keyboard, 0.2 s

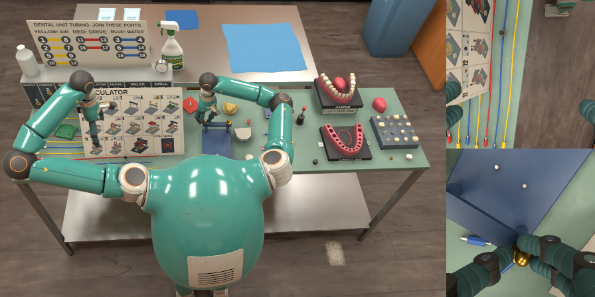R 4 1292 1095, 0 100 0, -78 0 -62, 8, tips 0 -15 145, 12 5 145, -12 15 147. L -383 1091 863, 0 100 0, 15 0 -99, 104, tips 0 61 145, 12 -60 147, -12 -60 147. Base. Camera 1387, 5 81 59, 100 -6 0

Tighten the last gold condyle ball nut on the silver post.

R> d2 r17 z10 thumb 0 -5 0 index 0 8 0 middle 0 5 0 L> a14 f9 w3 q15 x14 thumb 0 -3 1 index 0 7 1 middle 0 6 1
